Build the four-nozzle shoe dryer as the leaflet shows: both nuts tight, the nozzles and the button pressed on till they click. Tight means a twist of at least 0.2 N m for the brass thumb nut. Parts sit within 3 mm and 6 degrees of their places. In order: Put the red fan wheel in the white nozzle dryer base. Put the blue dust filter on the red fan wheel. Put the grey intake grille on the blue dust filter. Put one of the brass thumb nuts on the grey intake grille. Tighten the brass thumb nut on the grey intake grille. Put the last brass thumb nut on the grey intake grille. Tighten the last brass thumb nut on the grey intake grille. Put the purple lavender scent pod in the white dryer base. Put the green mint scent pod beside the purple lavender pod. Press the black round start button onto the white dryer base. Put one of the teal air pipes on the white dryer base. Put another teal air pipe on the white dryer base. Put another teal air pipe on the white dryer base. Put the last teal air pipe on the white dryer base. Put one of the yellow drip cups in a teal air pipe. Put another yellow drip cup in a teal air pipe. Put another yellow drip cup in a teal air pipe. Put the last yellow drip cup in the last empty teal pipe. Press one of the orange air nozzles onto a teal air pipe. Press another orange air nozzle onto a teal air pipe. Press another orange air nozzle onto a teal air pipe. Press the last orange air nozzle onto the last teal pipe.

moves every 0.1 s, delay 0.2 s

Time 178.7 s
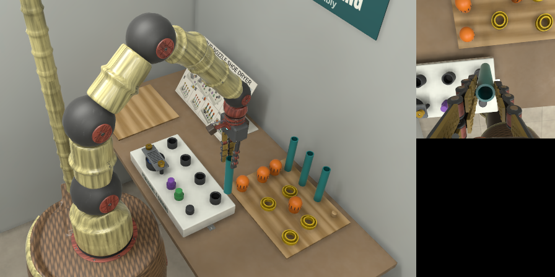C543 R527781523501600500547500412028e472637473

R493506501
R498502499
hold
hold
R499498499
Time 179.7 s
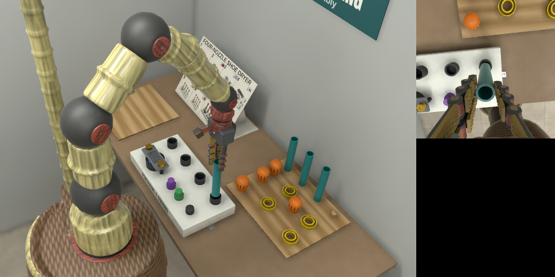C543 R522785524500600500547500412028e472638475

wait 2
R499499499
R500502499500500501500
R500504499
R500504499
R500504499
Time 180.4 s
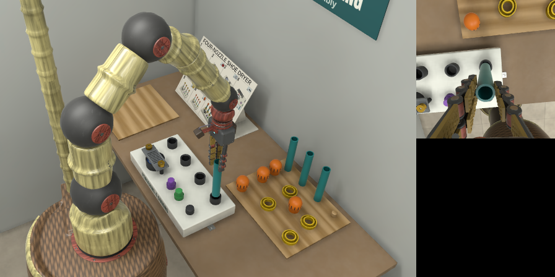C543 R522786524499600500547500412028e473639476

R499503498
R499503498
R499503499
R500504499
R500504499
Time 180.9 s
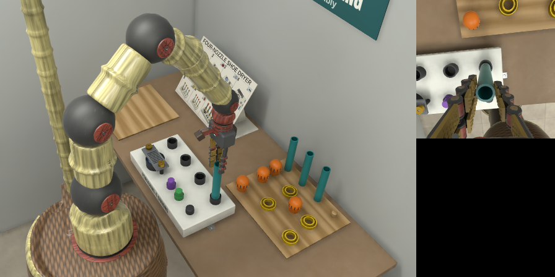C543 R522789524499600500547500412028e474640477

R499504499
R499503499
R499503499
R499504498
R499504498
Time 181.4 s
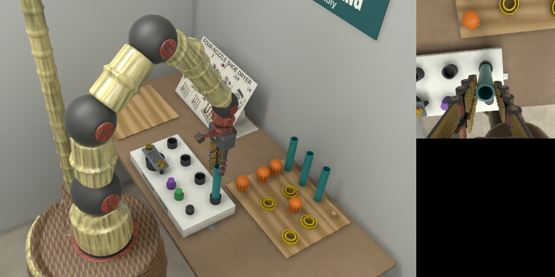C543 R523791524499600500547500412028e476641478

R499504498
R500503499
R499501499
hold
hold
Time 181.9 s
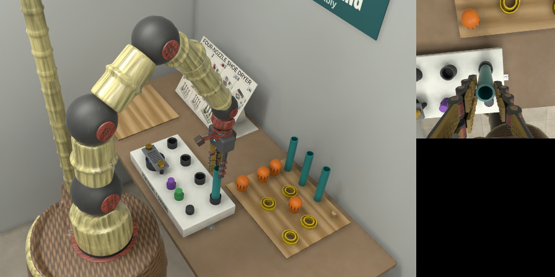C543 R523794524499600500547500412028e477642479

R499499499500500500512
hold
hold
hold
hold
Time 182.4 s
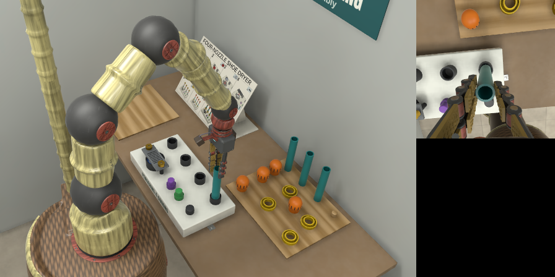C543 R522794524499600500547500412031e477642479

hold
R499495498
R500489498
R500481499500500499500
R500473499
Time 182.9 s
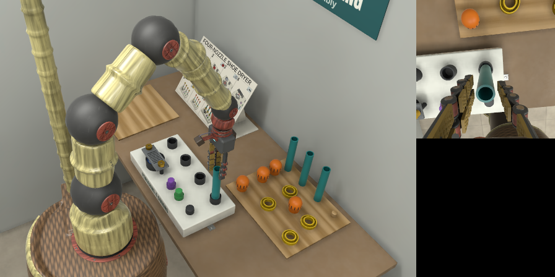C543 R523793524499600500547500412040e476641478

R505472499
R516477501
R531487502
R545494503
R554498504
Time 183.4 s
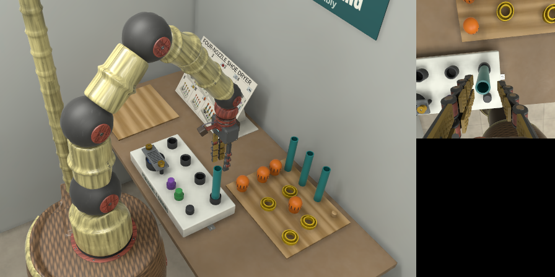C543 R528782525500600500547500412040e475638475

R556500503
R556501503
R555502503
R555503504
R556504504501500499500
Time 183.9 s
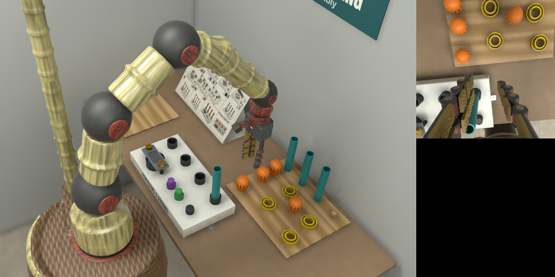C543 R557783528499600500547500412040e491647480

R556505504
R556505503
R556506503
R556506504
R555508504
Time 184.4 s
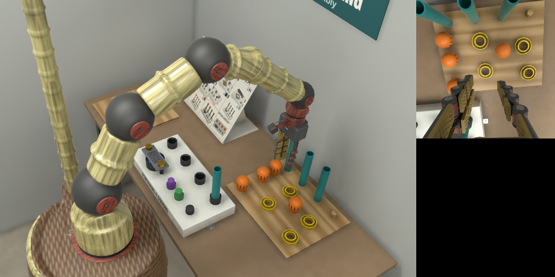C543 R585786532499600500547501412040e509661485

R555508504
R554509503
R550509503
R540510502
R526509501
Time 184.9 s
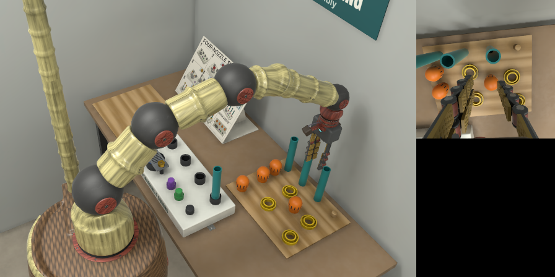C543 R613791535499600500547500412040e526683489

R514505500
hold
hold
R498498499
hold
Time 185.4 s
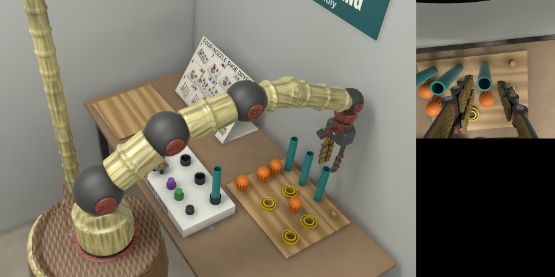C543 R621794536500600500547500412040e531691490

hold
hold
hold
R498497498
hold
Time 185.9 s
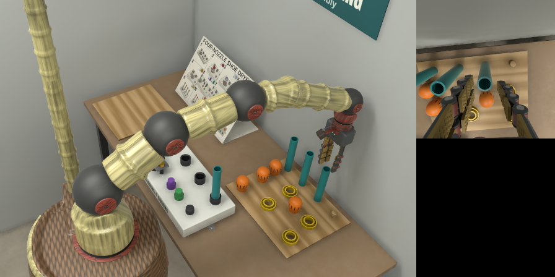C543 R621794536500600500547500412040e531692490

hold
hold
R499502499
R498508500
R498517500
R498522500
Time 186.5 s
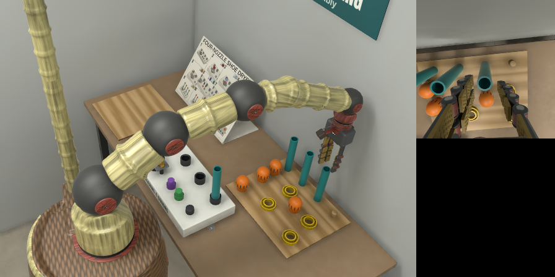C543 R621794536500600500547500412040e531692490

R499520498
R499512498500500500485
R499504498
R498501499
hold
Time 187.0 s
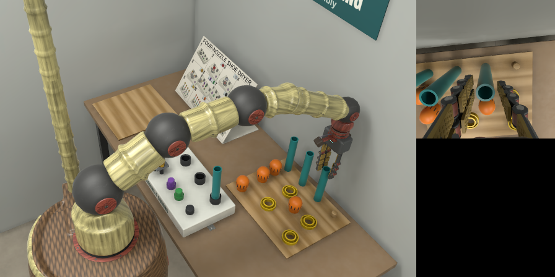C543 R621804536500600500547500412040e532697491

hold
R499499498
hold
hold
hold
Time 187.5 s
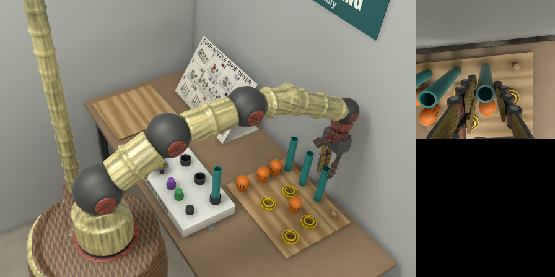C543 R621804536500600500547500412029e532697491

R498499498500500500496
hold
hold
R498492499
R498484499
R497475500
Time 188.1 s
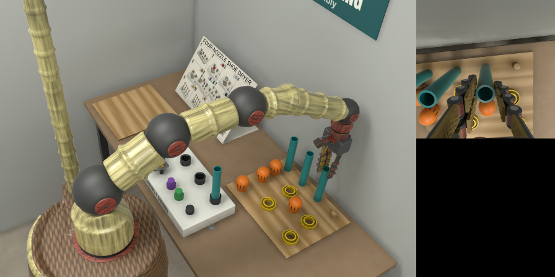C543 R621804536500600500547500412029e532697491

R492471501
R478473505
R463477510
R451482514
R445483516
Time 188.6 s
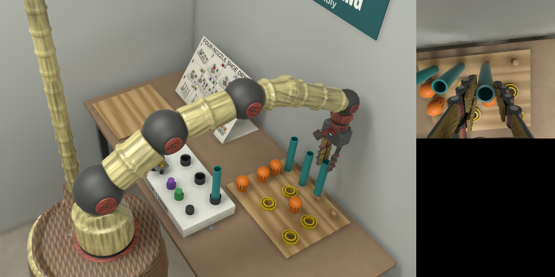C543 R617795537500600500547500412029e529688490

R443486516
R443486516
R443488516
R443488516
R443489516
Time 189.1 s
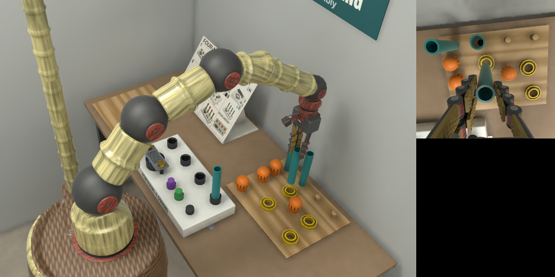C543 R588787545501600500547500412029e509665492

R443489517
R443491517
R443492517
R443492516
R442492516
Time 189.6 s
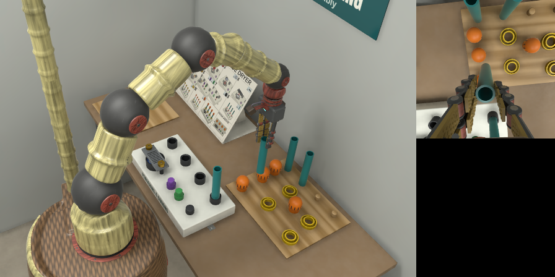C543 R559783553500600500547500412029e492654494

R442493517
R443493517500500500500
R443495517
R443496517
R443498517
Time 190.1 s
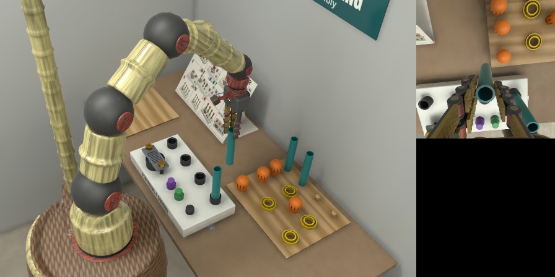C543 R532781560501600500547500412029e480648494

R443499516
R446502515
R452505514
R466508510500500501500
R481509505
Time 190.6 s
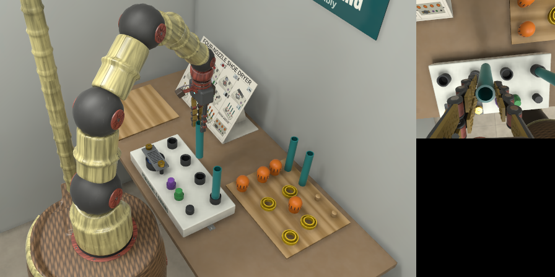C543 R501781569501600500547500412029e464644497

R493506501
R498501499
hold
hold
hold
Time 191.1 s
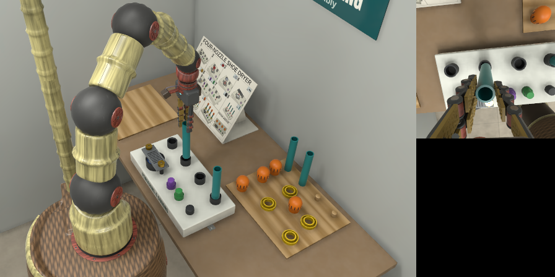C543 R494785571500600500547500412029e463645499

R499500499
R499502500501500501500
R499504500
R499504499
R499504498
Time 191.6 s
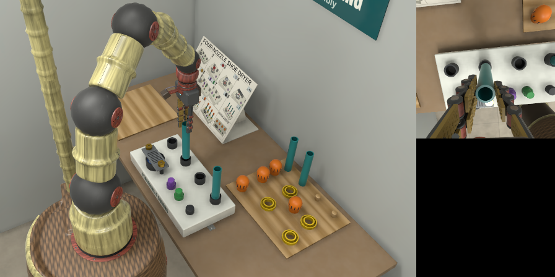C543 R494786571499600500546501411029e463646499

R499503498
R499503498
R499504499
R499504499
R500504499
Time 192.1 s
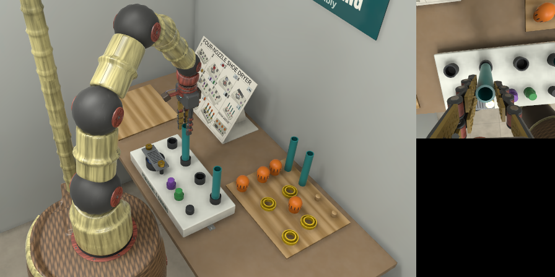C543 R494788571499600500547501412029e464647501

R500503499
R499503499
R499503499
R499504498
R499504498
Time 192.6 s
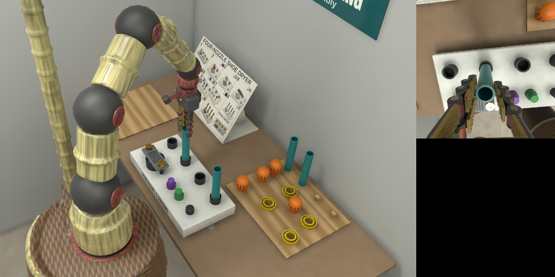C543 R494791571499600501547501412029e464648502

R499504498
R500503499
hold
hold
hold
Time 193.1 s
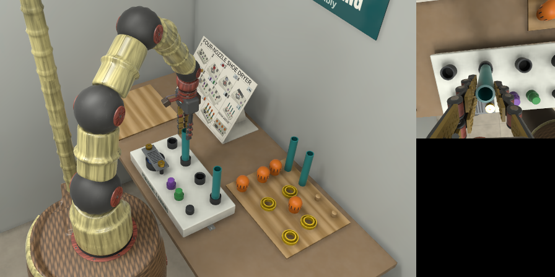C543 R494794571499600501547501412029e465650503

R499498499500500500511
hold
hold
hold
hold
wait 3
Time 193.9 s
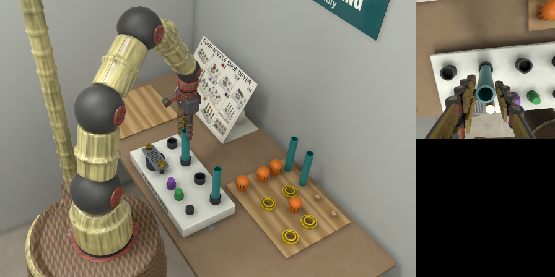C543 R494794571499600500547501412036e465650503

R499496498
R499490498500500499500
R499482499
R500473499
R504471498
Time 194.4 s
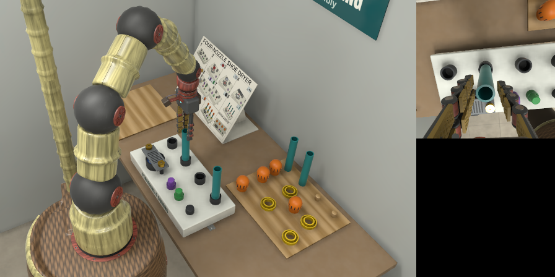C543 R494792571500600500547501412040e464648502

R516476499
R530486498
R545493499
R555496499
R559499498
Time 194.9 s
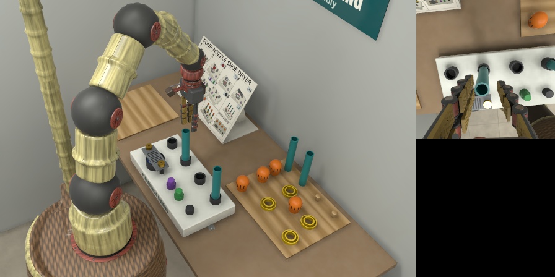C543 R502782571500600500547501412040e468646499

R559501498
R558502498
R557503499
R558503499
R558505498
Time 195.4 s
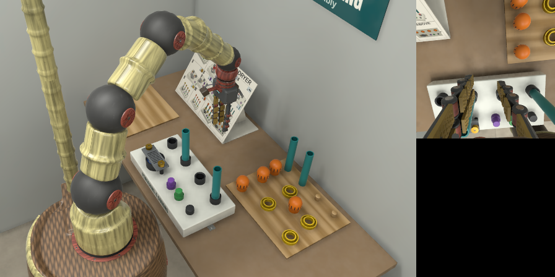C543 R532783572499600500547501412040e483654502

R559505498
R558506498
R558506499
R557508499
R557508499
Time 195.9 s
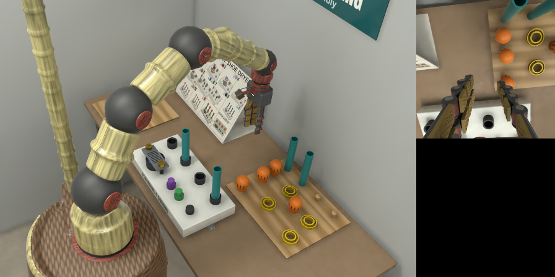C543 R559786573499600500547500412040e497664505

R557509498
R554509498
R546510499
R531509499
R517507499
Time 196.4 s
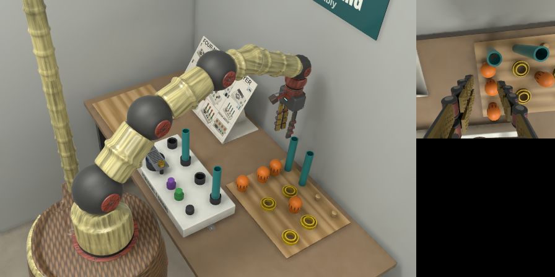C543 R588791574499600500547500412040e514684508

R506501499
hold
R498497499
hold
hold
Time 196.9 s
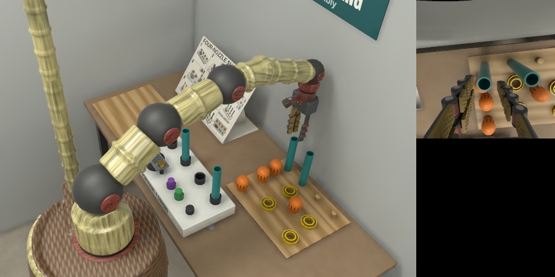C543 R597794574500600500547500412040e519694509

hold
R498502499
R497508500
R497517500
R498522499
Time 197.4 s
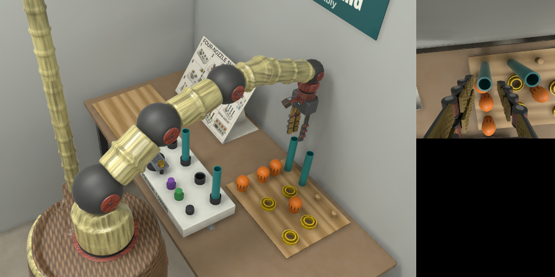C543 R597794574500600500547500412040e519694509

R498520498
R499512498500500500485
R499503498
R498501498
hold
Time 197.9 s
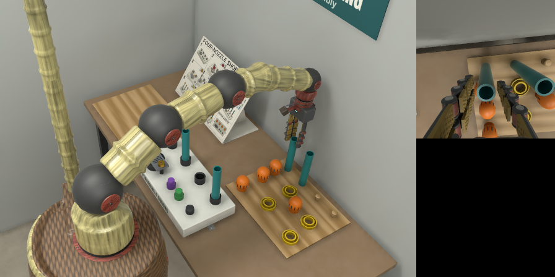C543 R597804575500600500547500412040e520699511

hold
hold
hold
hold
hold
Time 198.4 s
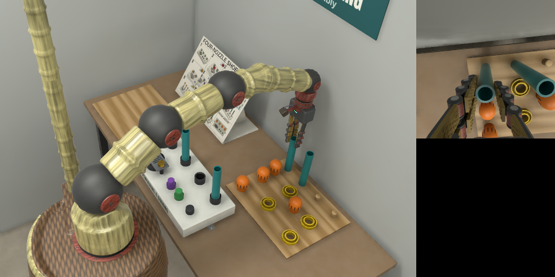C543 R597805575500600500547500412028e520700511

hold
hold
R498498497
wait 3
R499498499
R499494499
R499487499
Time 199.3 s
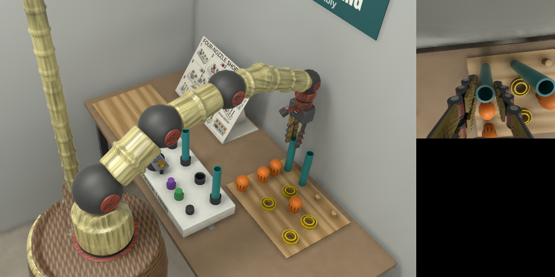C543 R597805575500600500547500412028e520699511

R499474498
R499460498
R498454499
R496460499
R487473501500500500500
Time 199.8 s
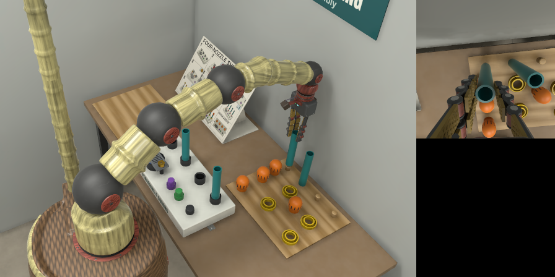C543 R597791575500600500547500412028e518692509

R474483504
R458488507
R446490509
R441490510
R440491510
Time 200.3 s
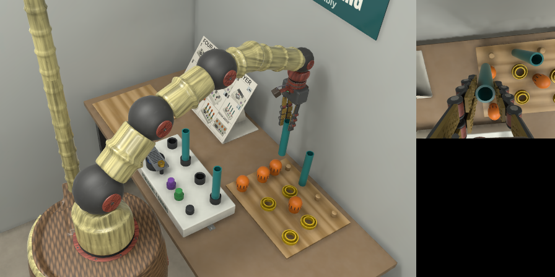C543 R582783577501600500547500412028e509677508

R441492510
R441493511
R440494511
R440494511
R440494511
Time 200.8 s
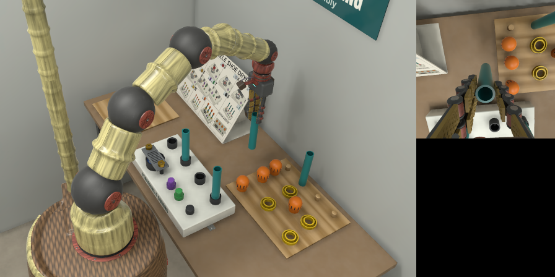C543 R552781582501600500547500412028e492663509

R440495510
R440495511
R440496511
R441496511
R441498510
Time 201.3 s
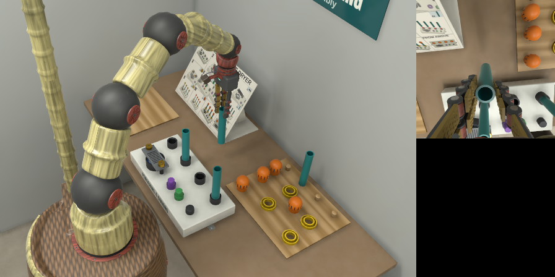C543 R521779587501600500547500412028e476655509

R440500510
R440501511
R442503511
R446506510
R457510507
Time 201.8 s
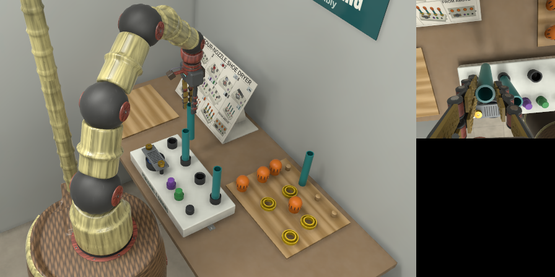C543 R491780592501600500547500412028e462651510

R473511504
R488508501
R496503500
R499499499500500500500
hold
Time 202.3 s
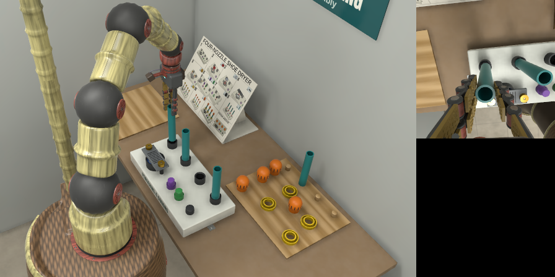C543 R479785595500600500547500412028e457652512

hold
hold
hold
R500498499
hold
R500498499
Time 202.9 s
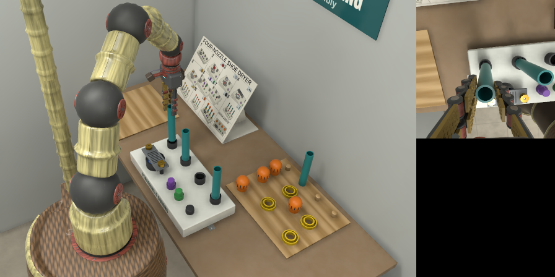C543 R479785595500600500547500412028e457653513

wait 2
R500499499
R500502499501500501500
R500504498
R500504498
R500503498
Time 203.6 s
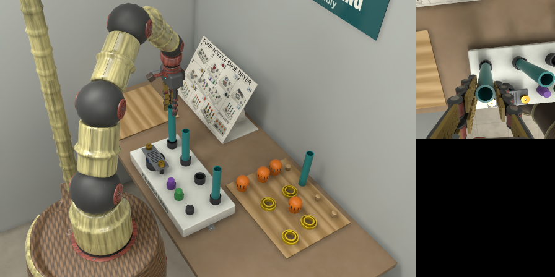C543 R479786595499600500547501412028e458653513

R500503499
R499504498
R499504498
R499504498
R500503499
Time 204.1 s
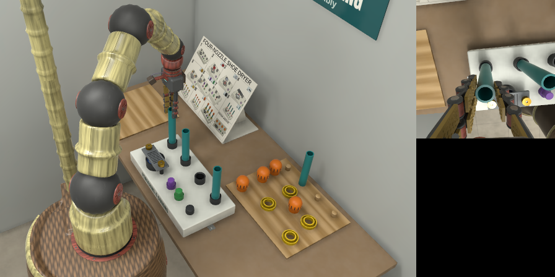C543 R479789595499600500547501412028e458654514

R500503499
R499503499
R499504498
R499504498
R499504498
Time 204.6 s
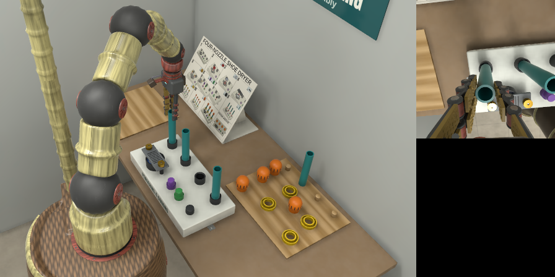C543 R479792595499600501547501412028e458656515

R499503499
R499503499
hold
hold
R500498499500500500512
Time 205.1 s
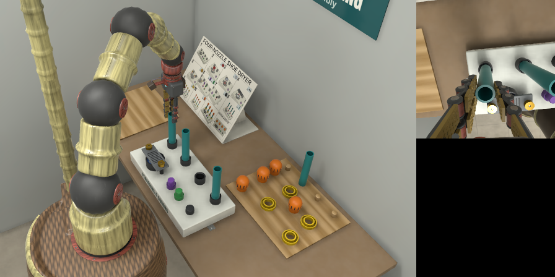C543 R479794595499600500547501412028e459657516

hold
hold
hold
hold
hold
hold
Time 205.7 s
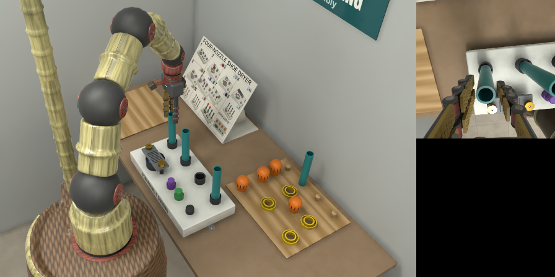C543 R479794595499600500547501412041e459657516

R499494499
R499488499500500499500
R499478499
R499471498
R506471496
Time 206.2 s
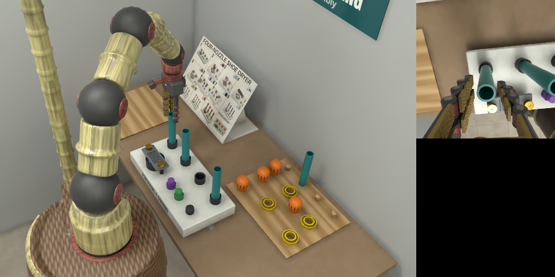C543 R479792595500600500547500411041e458655515

R517479492
R531488488
R544493484
R551496482
R553498480
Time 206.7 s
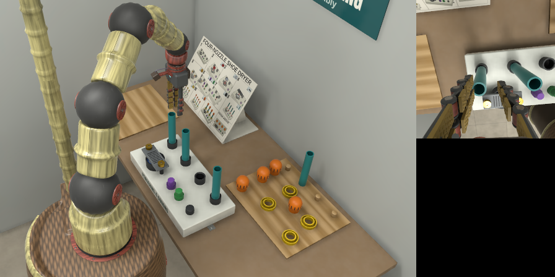C543 R488782592500600500547501412041e462651510

R553499479
R554500479
R554501480
R554502481
R553502480
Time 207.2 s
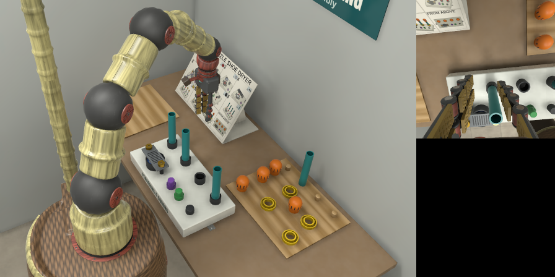C543 R513782584499600500547501412041e473653507

R553502480
R554502480
R554503480
R554504480
R553504480
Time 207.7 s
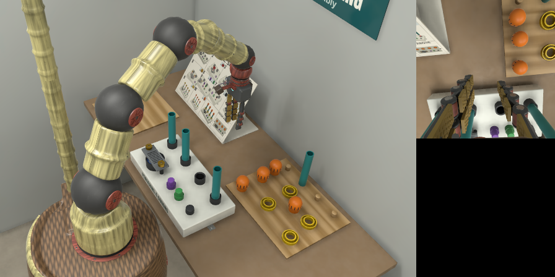C543 R544784575499600500547500412041e490659505

R553504480
R553505480
R554505480
R553505480
R553505480
